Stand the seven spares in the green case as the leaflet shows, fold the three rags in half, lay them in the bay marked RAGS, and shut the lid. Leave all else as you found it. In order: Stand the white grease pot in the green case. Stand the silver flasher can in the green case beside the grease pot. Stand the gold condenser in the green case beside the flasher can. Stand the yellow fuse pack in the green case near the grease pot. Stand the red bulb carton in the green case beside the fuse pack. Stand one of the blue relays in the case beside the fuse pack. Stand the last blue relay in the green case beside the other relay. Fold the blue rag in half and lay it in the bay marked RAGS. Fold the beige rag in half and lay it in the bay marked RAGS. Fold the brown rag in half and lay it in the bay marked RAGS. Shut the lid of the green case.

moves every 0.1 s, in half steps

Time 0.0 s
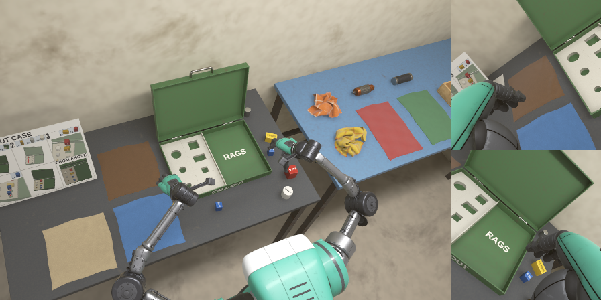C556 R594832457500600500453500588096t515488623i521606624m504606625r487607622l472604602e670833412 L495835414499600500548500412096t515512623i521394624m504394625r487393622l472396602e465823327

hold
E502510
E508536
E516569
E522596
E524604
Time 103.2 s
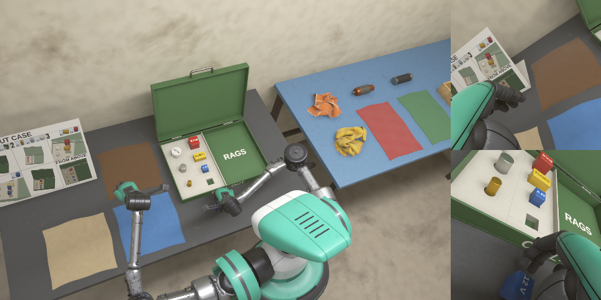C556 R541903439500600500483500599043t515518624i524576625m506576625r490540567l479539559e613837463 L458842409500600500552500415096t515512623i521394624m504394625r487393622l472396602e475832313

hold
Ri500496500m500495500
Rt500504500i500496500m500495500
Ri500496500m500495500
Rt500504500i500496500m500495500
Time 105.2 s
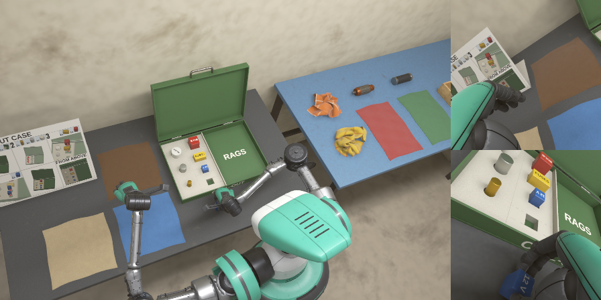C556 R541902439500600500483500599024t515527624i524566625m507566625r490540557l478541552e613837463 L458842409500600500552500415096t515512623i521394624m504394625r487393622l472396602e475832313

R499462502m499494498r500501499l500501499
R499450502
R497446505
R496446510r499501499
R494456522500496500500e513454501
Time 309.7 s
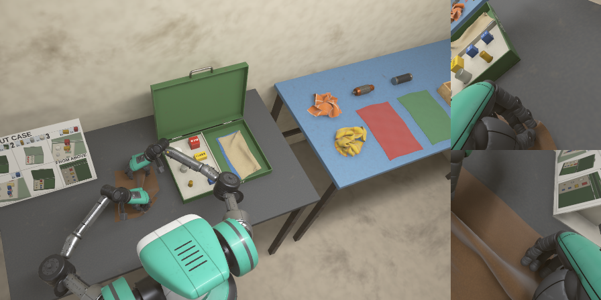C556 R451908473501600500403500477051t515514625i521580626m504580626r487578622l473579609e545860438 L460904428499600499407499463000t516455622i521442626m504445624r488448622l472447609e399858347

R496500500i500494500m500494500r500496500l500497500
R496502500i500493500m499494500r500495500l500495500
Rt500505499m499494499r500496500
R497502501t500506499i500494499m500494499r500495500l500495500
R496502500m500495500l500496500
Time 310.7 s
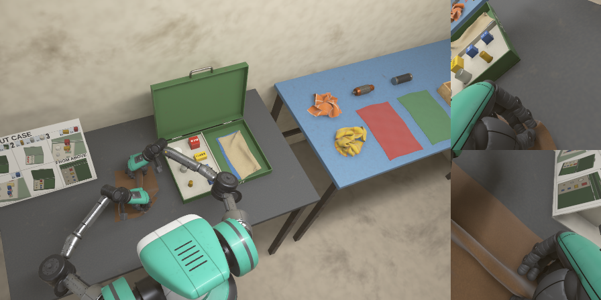C556 R450909473501600500403501477025t515525625i521565625m504566625r487566622l472567609e543860437 L460904428499600499407499463000t516455622i521442626m504445624r488448622l472447609e399858347

Rt501518496i500491498m500496499r500494500l500495500
Rt502526491i500486495m500493497r500494500l500494500
Rt502516495i500490497m500494498r500495500
Rt500502500i500498500m500498500r500497500l500496500
Rt500497502i500499501r500498500
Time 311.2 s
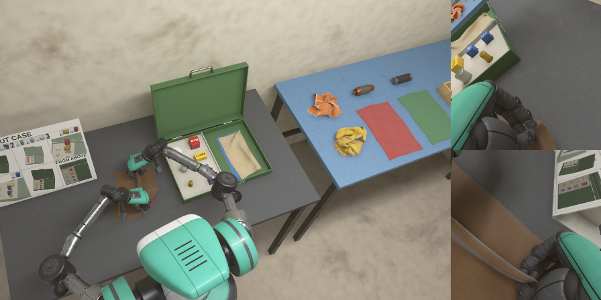C556 R449909473501600500403501477000t516542621i521556623m504559623r487558622l472560609e543860437 L460904428499600499407499463000t516455622i521442626m504445624r488448622l472447609e399858347

Rt500496502m500500501r500497500l500497500
Rt500495502i500500501r500497500
Rm500499501r500497500l501498500
Rt499497501l501498500
Rt499498501r500498500l500498500
Rt500498501l500498500
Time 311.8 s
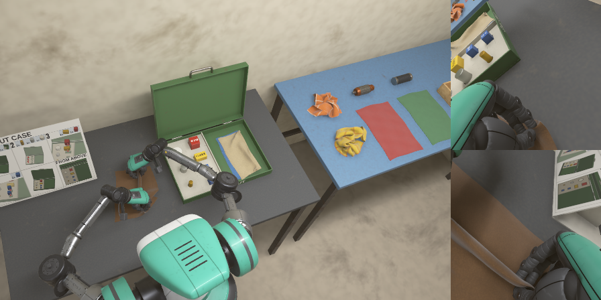C556 R449909473501600500403501477007t515536624i521556625m504559625r487553622l472555609e543860437 L460904428499600499407499463000t516455622i521442626m504445624r488448622l472447609e399858347

hold
Rt500499500m500499500r500499500
R503500499t500498500i500502500m500501500r500502500l500502500
R504500500501500503500t500499500m500501500r500504500l500504500
R508500503t500494501i500508501m500506501r500507499l500511500
R509500501500500504500t500496501m500504501r500507500l500508500
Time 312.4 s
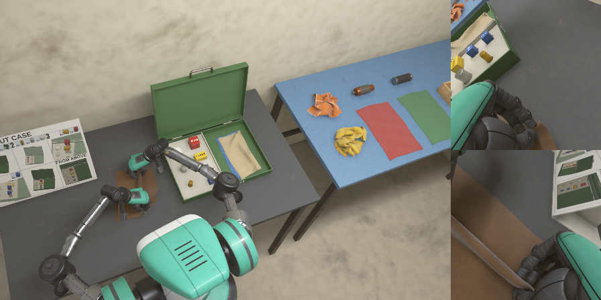C556 R450909473499600500403499477014t515533624i521561625m504562625r487558621l472562609e544860437 L460904428499600499407499463000t516455622i521442626m504445624r488448622l472447609e399858347

R509500501t500492500i500508500m500507500r500511500l501507500
R508502503t500494500i500504500m500505500r500506500l500503500
R508502503t500490500i500504500m500505500r500506500l500506500
R508500503t500493501i500501500m500501500r500502500l500503500
R509500501t499487501i500505500m500505500r500506500l500507500
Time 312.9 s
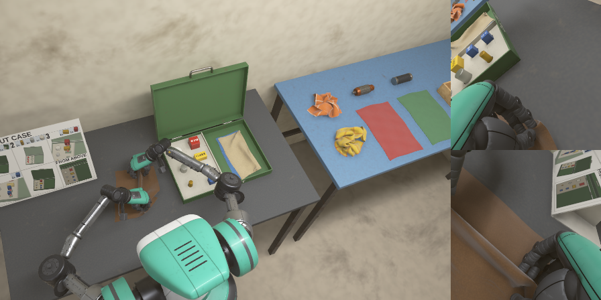C556 R452909474498600500403498477027t515525624i521568625m504568625r487568621l473569609e546861437 L460904428499600499407499463000t516455622i521442626m504445624r488448622l472447609e399858347

R509500501t499491501i500502500m500502500r500502500l500502500
R508502503t500487500i500506500m500506500r500507500l500507500
R508502503t500492500i500501500m500501500r500502500l500502500
R508502503t500488499i500506500m500506500r500506500l500506500
R509502501t500492500i500502500m500502500r500502500l500502500
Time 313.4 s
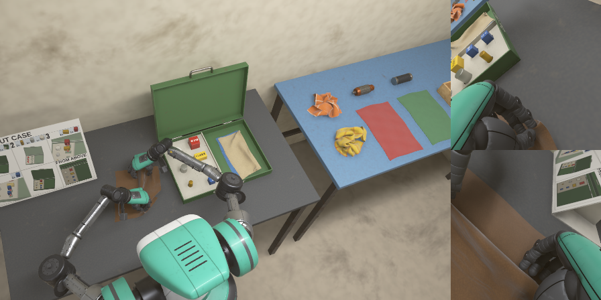C556 R454909474498600500403498477046t515514624i521574625m504575625r487575622l472577610e548861438 L460904428499600499407499463000t516455622i521442626m504445624r488448622l472447609e399858347

R508500503t500488500i500507500m500507500r500507500l500507500
R508500503t500488500i500507500m500508500r500507500l500507500
hold
R503500499i500503500m500503500
Rt499500500i500498500m500498500r500498500l500498500
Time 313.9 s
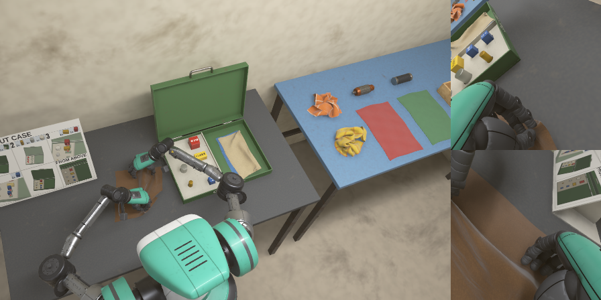C556 R455909474498600500403498477064t516504624i521582625m504583626r487582622l472585610e549861438 L460904428499600499407499463000t516455622i521442626m504445624r488448622l472447609e399858347

Rt500512500i500494499m500496499r500493500l500493500
Rt500523499i500489499m500494499
Rt501527498i499488499m500493499r500495500l500496499
Rt499499501i500507501m500504501r500506500l500506500
Rt499487501m500506501l500506500
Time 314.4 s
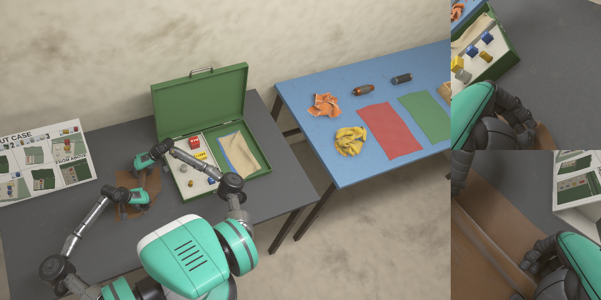C556 R455909474498600500403498477034t516525623i521572625m504577625r487577622l472579609e549861438 L460904428499600499407499463000t516455622i521442626m504445624r488448622l472447609e399858347

Rt499483501l500505500
Rt499487500
Rt499491500l500501500
hold
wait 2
R500498500500498500500
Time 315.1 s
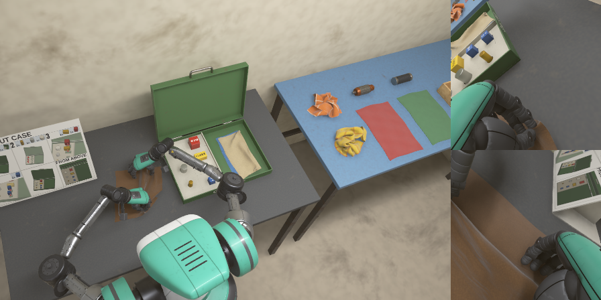C556 R455908474498600500403498477058t515509625i521582626m504582626r487582622l472585609e549861438 L460904428499600499407499463000t516455622i521442626m504445624r488448622l472447609e399858347

R500496500t500499500i500498500m500498500r500498500l500498500
R498496499500498500500t500503500i500499500m500499500r500495500l500495500
R497498498t501509500i500497500m500498500r500495500l500495500
R494498499t500504500i500497500m500497500r500498500l500498500
R494498499t500504500i500495500m500495500r500498500l500498500
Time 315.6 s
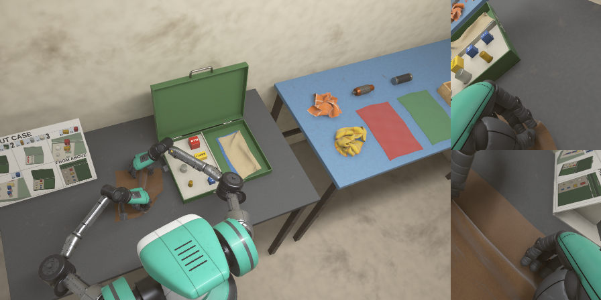C556 R455908474499600500403499476051t515513625i521579626m504580626r487578622l472580609e548861438 L460904428499600499407499463000t516455622i521442626m504445624r488448622l472447609e399858347

R494498499t500504500
R496500500i500495500m500495500r500496500l500496500
R496500500t500505500
R497500498t500502500m500499500r500495500l501495500
R495500497t500508499i500495499m500498499r500493500l501494500
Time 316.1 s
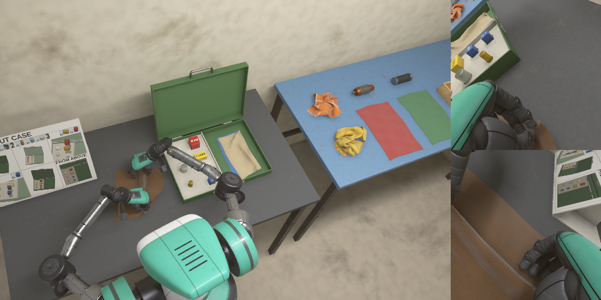C556 R453908474499600500403499476040t515518625i521573626m504574626r487573622l472575609e547861438 L460904428499600499407499463000t516455622i521442626m504445624r488448622l472447609e399858347

R495498497t500504500i500495500m500495500r500496500l500497500
R496498500t500505500i500497500l500498500
R496498500i500499500m500499500r500497500l500496500
R494500499t500509498i500495499m500498499r500495500l500495500
R494500499t499504500i500495500m500495500r500496500
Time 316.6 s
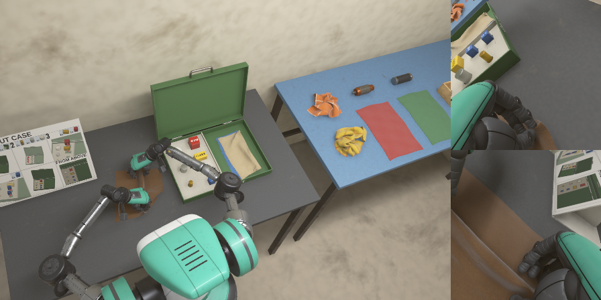C556 R452908473499600500403499476027t516526624i521567625m504570625r487566622l472568610e546860438 L460904428499600499407499463000t516455622i521442626m504445624r488448622l472447609e399858347

R494500499t499503500m500496500
Rt500502500i500497500m500496500r500497500l500497500
R497500498t500501500i500499500
R497500498t500504499i500498499r500495500l500495500
Rt500500501i500498500m500499500r500498500l500497500
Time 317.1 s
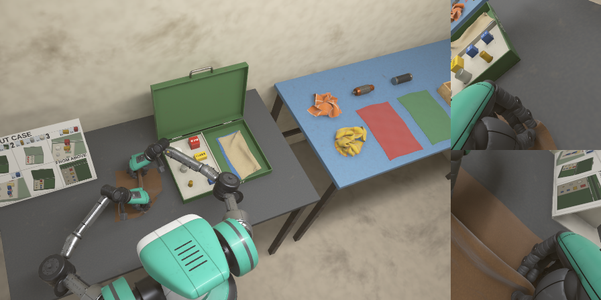C556 R451908473499600500403499476018t515530624i521562625m504564625r487561622l472563610e544861437 L460904428499600499407499463000t516455622i521442626m504445624r488448622l472447609e399858347

Rt500503500i500496500m500496500r500497500l500497500
R500498500t500503500
Rt500505500m500496500
Rt500505499i500498500m500499500r500497500l500497500
Rt501511497i500495498m500498499r500496500l500496500
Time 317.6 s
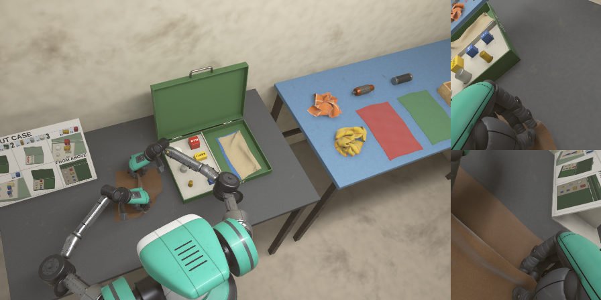C556 R451908473499600500403499476009t515535624i521558625m504559625r487558622l472560610e544860437 L460904428499600499407499463000t516455622i521442626m504445624r488448622l472447609e399858347

Rt502516494i499491497m500496498r500496500
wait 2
Rt501508497l501499500
Rr500499500
Rt501509497i500493498
Rm500498500
Rl500499500
Rr500499500
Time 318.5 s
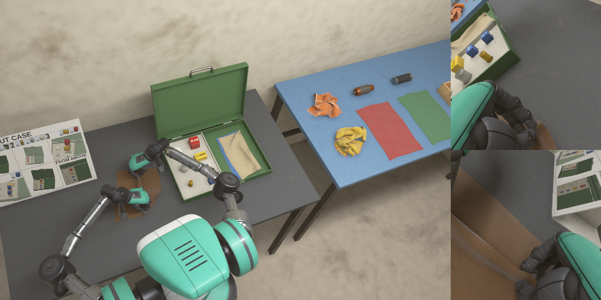C556 R451908473499600500403499476000t515543622i521556625m504556624r487553622l473555610e544860437 L460904428499600499407499463000t516455622i521442626m504445624r488448622l472447609e399858347

Rt501510496i500492497m500498499l500499500
Rr500499500l500499500
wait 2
R500496500 L500494500
R500492500 L500490500
R500486500 L500486500
R500484500 L501486498
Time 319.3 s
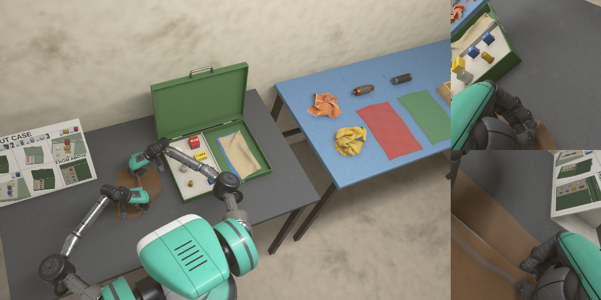C556 R451907473499600500403499476000t515543622i521555625m504555624r487552622l473554610e544860438 L460902428499600499407499463000t516455622i521442626m504445624r488448622l472447609e399858347

R500480500 L501482498
R501476498 L500476500
R501470498 L500470500
R500464500 L501464498
R500458500499498497500 L504458500
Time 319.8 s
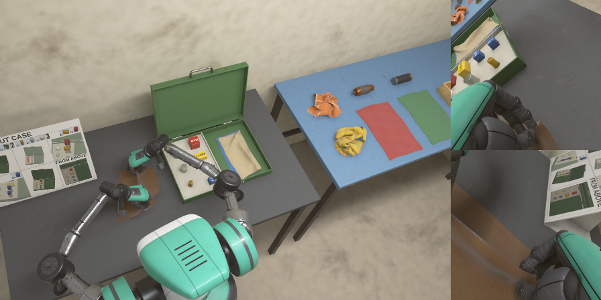C556 R451900473498600500403498476000t515544622i521555625m504555624r487552622l473554610e545857438 L460896428499600499407499463000t516455622i521442626m504445624r488448622l472447609e399855348

R498454499499496497500 L506452501501500498500
R498452499 L510452504
R498450499500496500500 L510450504
R498448499500496500500 L511450502
R498450499500494500500 L511450502e501474510
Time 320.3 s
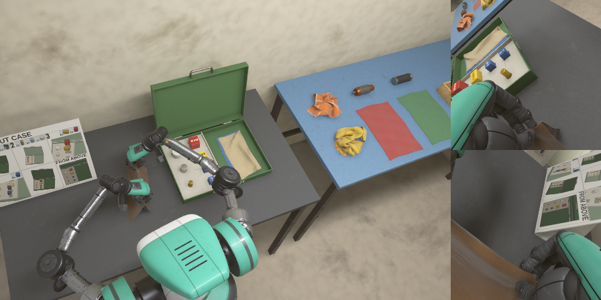C556 R450888473500600500404500473000t515544622i521555625m504555624r487552622l473554610e543852440 L462884428500600499407500463000t516455622i521442626m504445624r488448622l472447609e399851350

R498450499500494500500 L511450502e501472510
R498450499 L508450503
R498450499500496500500 L508452503
R499450502501496498500 L508450503501500498500
R499450502501494498500 L511450502
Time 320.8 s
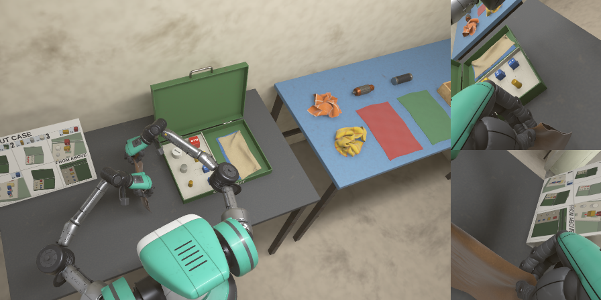C556 R450876473500600500405500469000t515544622i521555625m504555624r487552622l473554610e540846440 L464872429500600500407500463000t516455622i521442626m504445624r488448622l472447609e400845353

R498450499 L509450501
R498454499500496500500 L509454501
R498458499500496500500 L509460501
R500466500500496500500 L508466503
R498474499 L505474503
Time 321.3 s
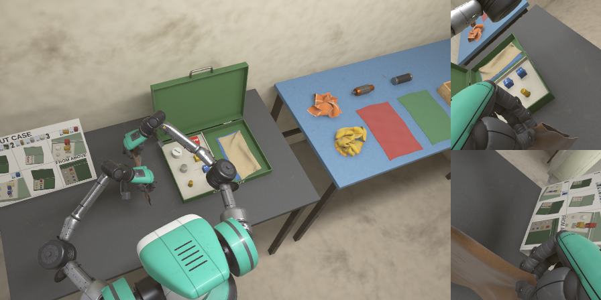C556 R450865473500600500406500465000t515544622i521555625m504555624r487552622l473554610e537840440 L466861430500600500407500463000t516455622i521442626m504445624r488448622l472447609e402840356

R500486500 L502484501
hold
hold
hold
L501500498
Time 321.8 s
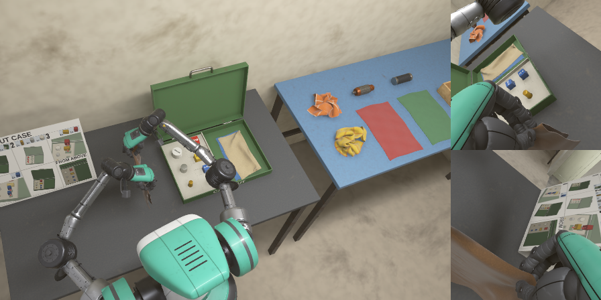C556 R449863473500600500406500465000t515544622i521555625m504555624r487552622l473554610e537840440 L466859430500600500407500463000t516455622i521442626m504445624r488448622l472447609e402839357

hold
hold
hold
hold
hold
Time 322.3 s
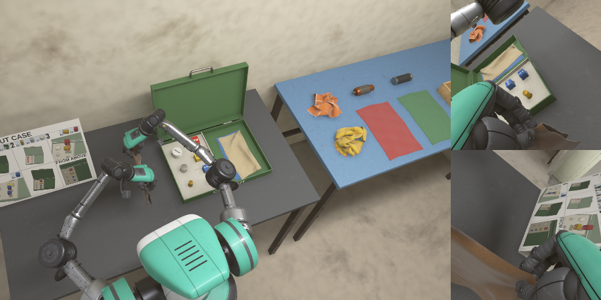C556 R449863473500600500406500465000t515544622i521555625m504555624r487552622l473554610e537840440 L466859430500600500407500463000t516455622i521442626m504445624r488448622l472447609e402840357

hold
hold
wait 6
B500497500
B499491500
B498483500
